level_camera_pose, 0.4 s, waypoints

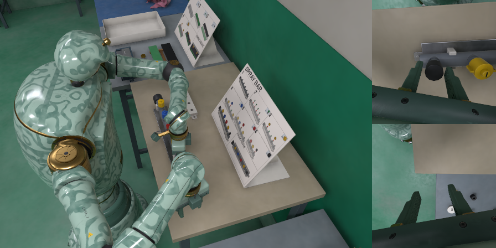R -15 858 462, 0 100 1, 86 0 51, 52. L -52 939 734, 0 100 0, 0 0 100, 42. Base. Camera 1023, -2 72 69, 100 3 0
R496714365500600501586500551052 L487735433500600500500500600042 B500500500

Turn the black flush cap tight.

R496714366500600500587500550052 L487735433500600500425500567042 B500500499
